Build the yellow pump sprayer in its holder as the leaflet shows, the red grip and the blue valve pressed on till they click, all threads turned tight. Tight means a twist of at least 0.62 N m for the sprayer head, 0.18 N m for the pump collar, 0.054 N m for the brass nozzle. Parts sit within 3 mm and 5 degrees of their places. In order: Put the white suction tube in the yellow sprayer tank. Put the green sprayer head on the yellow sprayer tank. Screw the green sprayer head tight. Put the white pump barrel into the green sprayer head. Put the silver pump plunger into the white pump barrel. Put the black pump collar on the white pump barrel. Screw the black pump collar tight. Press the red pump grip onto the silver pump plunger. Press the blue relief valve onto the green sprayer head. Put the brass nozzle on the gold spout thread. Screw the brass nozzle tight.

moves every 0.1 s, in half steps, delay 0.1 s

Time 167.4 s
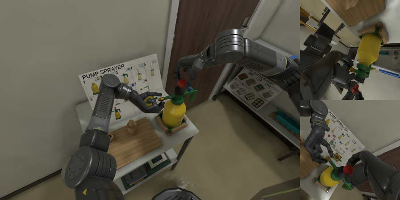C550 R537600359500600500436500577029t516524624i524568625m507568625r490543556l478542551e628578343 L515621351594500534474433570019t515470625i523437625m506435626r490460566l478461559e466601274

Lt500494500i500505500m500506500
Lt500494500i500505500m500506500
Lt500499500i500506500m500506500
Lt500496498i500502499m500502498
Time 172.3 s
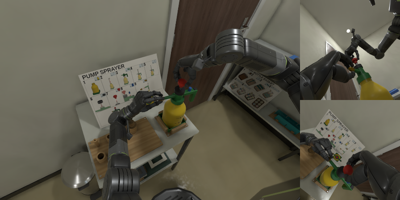C550 R537600359500600500436500577029t516524624i524568625m507568625r490543556l478542551e628578343 L516621351594501534499600500014t516468625i524439625m506438625r490457556l478458550e483626266

L498498494412494468500t499503500r500502507l501502505
L501498496401490464500m501499500l501501503
L501496496396488461500r500500503
L502494495398488461500r500500502l500500502e405482426
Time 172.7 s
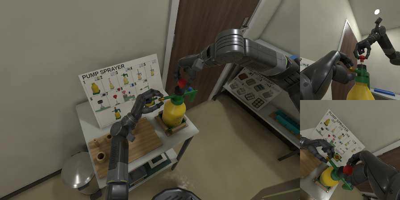C550 R537600359500600500436500577029t516524624i524568625m506567625r490543556l478542551e628578343 L516621351593502537520580444022t515472625i524435625m506434625r490459563l478460556e479640246

L502494495407490462500r500500502
L501498496417492466500l500500502
R499498498 L499500498427492469500r500500501l500500502
L497500499432494472500
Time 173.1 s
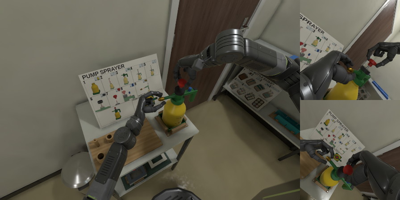C550 R537600359500600500436500577029t516524624i524568625m506567625r490543556l478542551e628578343 L516620351591503541540513409023t515472625i524434625m507434625r490459565l478460558e451622238

L497500497435496473500
L497500497437500472500
Rt500513497m500494498 L499500498437502472500
L498498501431502470500
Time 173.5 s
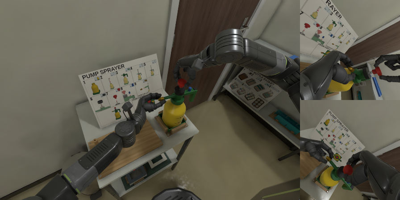C550 R537600359500600500436500577029t516524624i524568625m506567625r490543556l478542551e628577343 L516621351591502541539463416023t515472625i524434625m507434625r490459565l478460559e439590249

L496498501422504467500
L496498499414506463500
L497498499405508460500
L500498500398508459500
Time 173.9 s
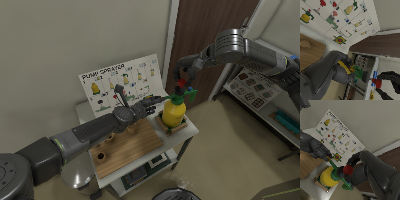C550 R537600359500600500436500577029t516524624i524568625m506567625r490543556l478542551e628577343 L515621351593500538520415451023t515472625i524434625m507434625r490459565l478460559e444564259

L502498499394506460500
L504498499391504459500
L504498499394502460500
L504498499399502462500
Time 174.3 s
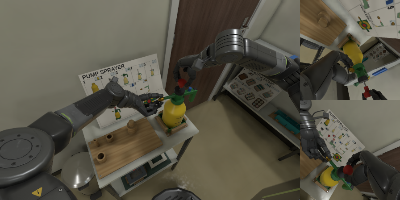C550 R537600359500600500436500577029t516524624i524568625m506567625r490543556l478542551e628577343 L515621351594500535495401515023t515472625i524434625m507434625r490459565l478460559e450565266

L503498497416502469500
L502500495440502477500
L502500495472502487500
L502500495492500495500
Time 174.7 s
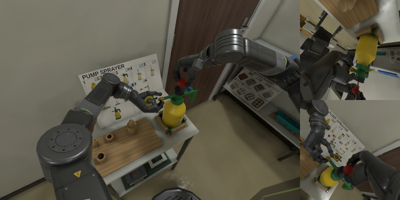C550 R537600359500600500436500577029t516524624i524568625m506567625r490543556l478542551e628577343 L515621351594501534475432569023t515472625i524434625m507434625r490459565l478460559e462580277

hold
hold
Lt500498500m500501500
Lt500494500i500504501m500505500
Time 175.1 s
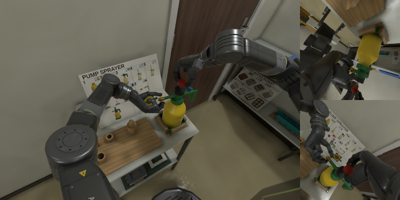C550 R537600359500600500436500577029t516524624i524568625m506567625r490543556l478542551e628577343 L515621351594500534474433570023t515472625i524434625m507434625r490459565l478460559e462581277

Lm500505500
Rt499513497 Lt500495500i500505500m500506500
Lt500495500i500507500m500506500
Lt500500499i500507500m500506500
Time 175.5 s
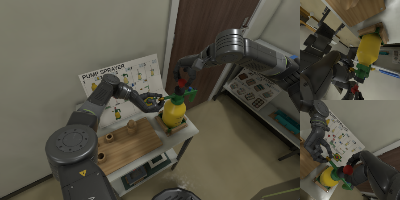C550 R537600359500600500436500577029t515524624i524568625m506568625r490543556l478542551e628577343 L515621351594500534474433570011t515466625i524440626m507441626r490459565l478460559e462581277

Lt500500499i499507499m500500499
Lt500495499i499503499m500503499
Lt501489498i499503499m499504498r500500499
Lt501487497i499504498m499506498r500500497l501500497
L499498498502500499500t501489497
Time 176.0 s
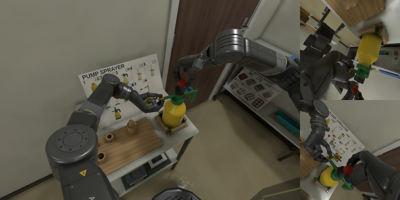C550 R537600359500600500436500577029t514524624i524568625m506568625r490543556l478542551e628577343 L515621351594500534474433570008t515466625i524443626m506442626r490459565l478460559e462581277

L501498497517500505500r500500497e485506488
L501498496537500514500r500500497l501499498e462506471
L501498496566500523500l500499498e441514449
L499498496590500531500t500489497r500500497l500500498
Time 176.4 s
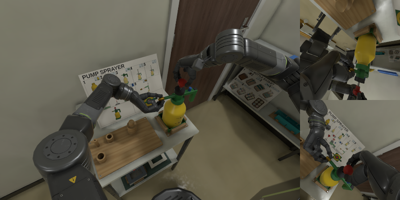C550 R537600359500600500436500577029t514524624i524568625m506568625r490543556l478542551e628577343 L516621351594500534479420557008t515466625i524444625m506442626r490459561l479460555e458581274

Rt502513497 L499498496606500538500t500488496i499505498l500500498
L501498497608500539500t500487495m500506497r500499497l500499498
L499498498608500539500t501486495l500499498
L499498496606498538500t501486496l500499498
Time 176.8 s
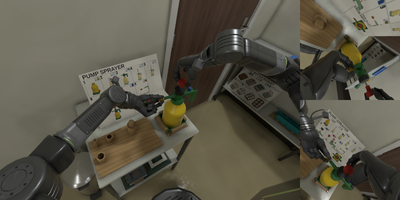C550 R537600359500600500436500577029t515524624i524568625m506568625r490543556l478542551e628578343 L516621351594500533508403476007t515466624i524444625m506443626r490459557l478459552e443584257

L499498496607498537500r499499499
L499498496607500537500
L501500497591500533500
L501498497566498523500e507562478
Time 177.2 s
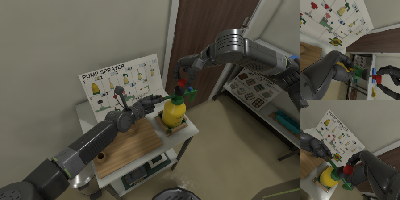C550 R537600359500600500436500577029t515524624i524568625m506568625r490543556l478542551e628578343 L516621351594500533527442423007t515465625i524443625m506442626r490458557l478458551e440590249

L501498497551500517500e522604466
L502500499548500514500t500490497r500499499
L502500499546500515500t499491497i499505499
L499500498549498516500t499490497
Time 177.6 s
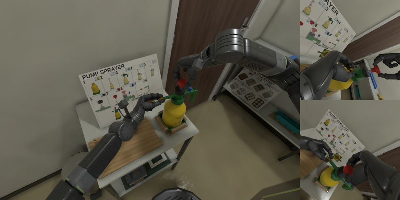C550 R537600359500600500436500577029t515524624i524568625m506568625r490543556l478542551e628578343 L516621351594500533532479408007t515465625i524443625m506442626r490457556l478458551e445611242

L501498497554498519500t500488496i498506498
L499500498556500518500t500486496
L499500498558500519500m500507497
L499500498566498523500t500487496
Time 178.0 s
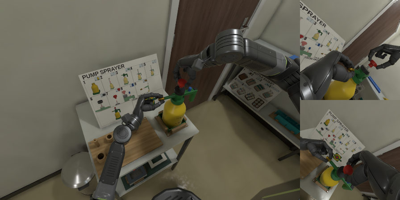C550 R537600359500600500436500577029t515524624i524568625m506568625r490543556l478542551e627578343 L516621351594500533532524408007t515465625i524444626m506442626r490457556l478458551e473641237

L499500498574498526500
L500498500579500529500e581504553
L500498500591500533500
L500498500598500534500e511454588
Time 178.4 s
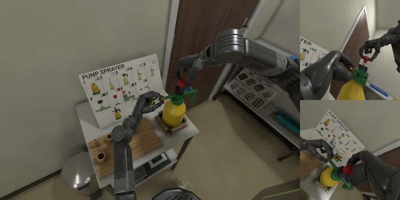C550 R537600359500600500436500577029t516524624i524568625m506568625r490543556l478542551e627578343 L516621351594501534522575437007t515465625i524443626m506442626r490457556l478458551e491644246

L502498499597502533500e472434591
L500498500591502533500e455414598
L500498500581500530500e465404596
L500496500567500526500
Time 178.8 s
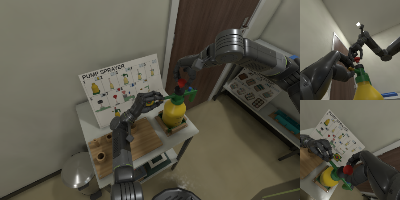C550 R537600359500600500436500577029t516524624i524568625m506568625r490543556l478542551e627578343 L516621351594499534504599490007t515464625i524443626m506441626r490457556l478458551e487633260

L499496498545500520500
L499494498
hold
Lt500490497
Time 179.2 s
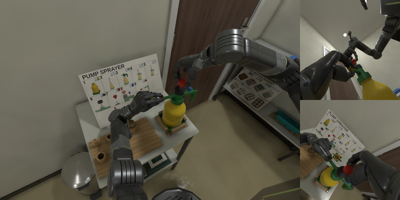C550 R537600359500600500436500577029t516524624i524568625m506568625r490543556l478542551e628577343 L516621351594499535495599516007t515464625i524443626m506442626r490457556l478458551e486619273

Lt499492497i499505498m500506497
Lt499494498i499504499m500504498
Lt500498500i500501500m500501500
Lt500499500i500499500m500499500e492492503
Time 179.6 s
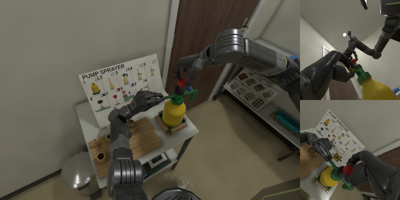C550 R537600359500600500436500577029t516524624i524568625m506568625r490543556l478542551e628578343 L516621351594500534494599516008t515466625i524443626m507442626r490457556l478458551e485619273

L499498496497500499500t500501500i500498500m500498500
L499498496493500498500i500498500m500498500
L501498497478500491500t500502500i499498500m500498500
L501498497458500484500t500505500i500493500m500494500r500501502l500501501
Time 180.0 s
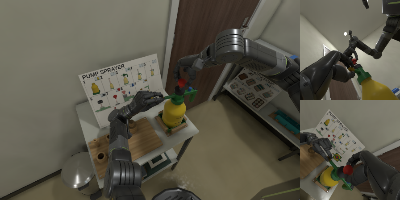C550 R537600359500600500436500577029t516524624i524568625m506568625r490543556l478542551e628577343 L516621351594501534496600508013t515467625i524440626m507439626r490457556l478458551e484622270

L500498494437498478500t500506499i499492499r500502504l500501504e496586414
L498496494424496473500t500504499i500494499r500501503l500501503
L496496495412492468500i500499500r500501506l501501505
L498496494402490466500m500500499l500500503e463548392
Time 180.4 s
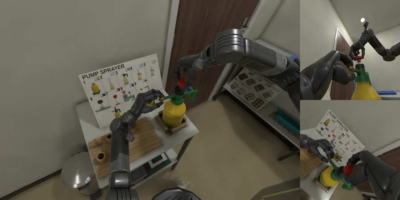C550 R537600359500600500436500577029t516524624i524568625m506568625r490543556l478542551e628578343 L516621351593502536514589457024t515472624i524433625m507434626r490459561l478460555e482638251

L500496494398488461500r500501505l500500503
L501494496398488461500r500500502e395476430
L502494495407490462500r500500502
L501498496417490464500l501500501
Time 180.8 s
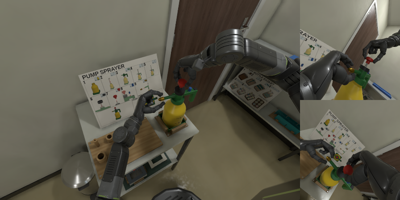C550 R537600358500600500436500577029t516524624i524568625m506568625r490543556l478542551e628578343 L516620351592503540535542416024t515472624i524434626m507434625r490460565l478460558e470639237

L501500497427492469500
L497498499432496472500
L497498497435498473500l500501501
L497498497437500472500
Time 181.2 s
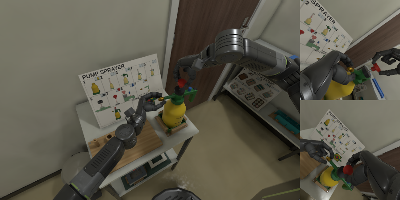C550 R537600359500600500436500577029t515524624i524568625m506568625r490543556l478542551e628578343 L516621351591503542541479411024t515472624i524434626m507434625r490460566l479460559e442605244

L497500499437500472500
L498500501431502470500
L498498501422504467500
L497498499414506463500
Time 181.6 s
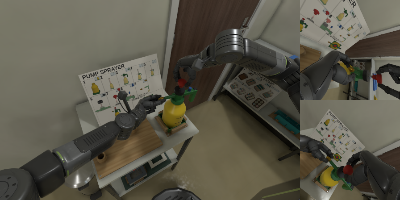C550 R537600359500600500436500577029t516524624i524568625m506568625r490543556l478542551e628578343 L516621351592501540532438429024t515472624i524434626m507434625r490460566l478461559e440580253

L498498501405508460500
L500498500395508458500
L500498500393506458500
Rt500513497 L502498499391504459500
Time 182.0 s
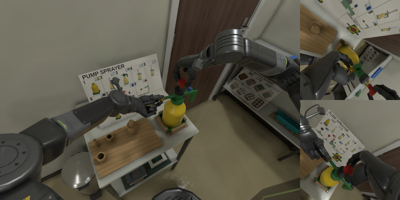C550 R537600359500600500436500577029t516524624i524568625m506568625r490543556l478542551e628578343 L515621351594500535501400497024t515472624i524434626m507434625r490460566l478461559e448564264

L504498499392504461500
L503498497401502464500
L502500495421502469500
L502500495445500478500
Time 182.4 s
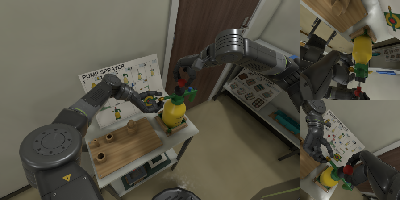C550 R537600359500600500436500577029t515524624i524568625m506568625r490543556l478542551e628578343 L515621351594501535480420557024t515472624i524434626m507434625r490460566l478461559e456573273

L503500497474500488500
hold
L501498496
hold
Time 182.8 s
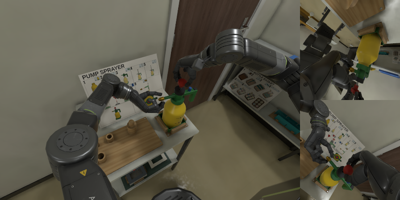C550 R537600359500600500436500577029t515524624i524568625m506568625r490543556l478542551e628578343 L516621351594500534474433570024t515472624i524434626m507434625r490460566l478461559e462581277

L499498496500500500500i500503500m500501501
Lt500496501i500506500m500504501
L501498497i500506500m500505500
Lt500495500i500506499m500506499
